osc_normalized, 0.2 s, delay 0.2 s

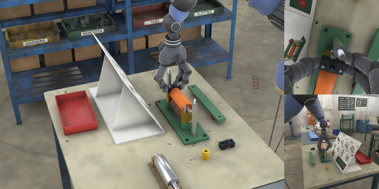R 631 -255 118, 1 0 -100, -100 -4 -1, 41, tips 0 -33 177, 15 26 177, -15 35 178. Base. Camera 1438 1013 1034, -39 -75 -54, -87 48 -3

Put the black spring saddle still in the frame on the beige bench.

[-0.001, 0.001, 0.140, 0.000, 0.000, 0.000, 0.68, 0.000, 0.000, 0.000, 0.000, 0.000, 0.000, 0.000, 0.000, 0.000, 0.000, 0.000, 0.000]
